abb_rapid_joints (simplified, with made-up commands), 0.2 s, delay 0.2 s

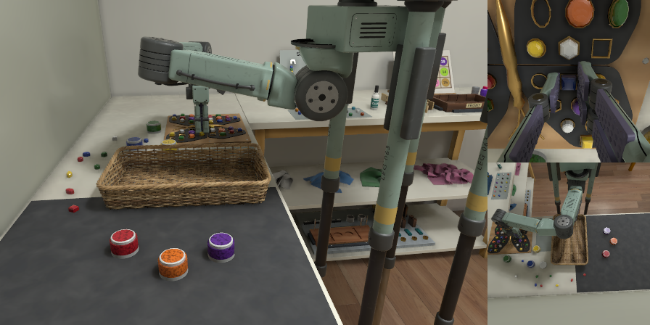R joints 14 100 94 102 81 84 69, 442 -459 33, 0 0 -100, 8 100 0, 20. Torso joints 610. Base. Camera 562 775 437, -19 -90 -40, -98 21 0
MoveAbsJ [13.8,99.9,93.7,101.9,81.1,84.4,69.5], v10, fine, tool0;
g_MoveTo 19.6;
Set_torso [610.1];
Set_base [0.0,0.0,0.0];

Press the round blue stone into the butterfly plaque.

MoveAbsJ [11.1,102.4,90.2,98.3,77.7,87.9,75.3], v200, fine, tool0;
g_MoveTo 26.7;
Set_base [-0.1,0.0,0.0];
